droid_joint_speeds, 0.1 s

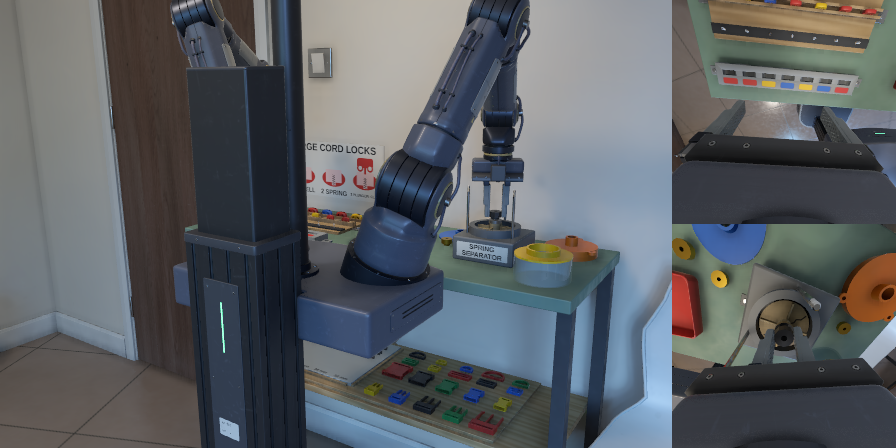R joints -9 28 -5 103 -22 53 -6, 458 -195 106, 1 0 -100, 43 -90 0, 26. L joints 11 0 -16 105 -19 66 -20, 332 416 197, 0 0 -100, 0 -100 0, 110. Torso joints 478. Base. Camera -914 -741 442, 78 57 -24, 58 -81 -2

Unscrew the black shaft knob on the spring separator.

[0.34, 0.00, 0.44, -0.01, -0.23, 0.08, -1.89, 0.83, 0.00, 0.00, 0.00, 0.00, 0.00, 0.00, 0.00, 0.00, 0.000, 0.000, 0.000, 0.00]
